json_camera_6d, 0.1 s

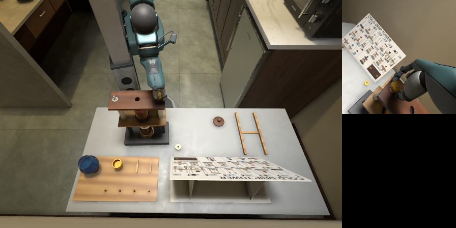R -42 -66 586, 0 53 85, 16 84 -52, 5, tips 1 33 124, 29 60 125, 7 45 69. Base. Camera 787, -1 -53 -85
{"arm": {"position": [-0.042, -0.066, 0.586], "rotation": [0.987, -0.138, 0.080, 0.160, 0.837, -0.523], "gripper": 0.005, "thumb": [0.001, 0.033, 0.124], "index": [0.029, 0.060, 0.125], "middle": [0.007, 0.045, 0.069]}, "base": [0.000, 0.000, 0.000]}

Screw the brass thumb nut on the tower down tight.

{"arm": {"position": [-0.042, -0.065, 0.587], "rotation": [0.987, -0.137, 0.081, 0.159, 0.838, -0.523], "gripper": 0.000, "thumb": [0.012, 0.037, 0.122], "index": [0.022, 0.057, 0.123], "middle": [0.007, 0.045, 0.069]}, "base": [0.000, 0.000, 0.000]}
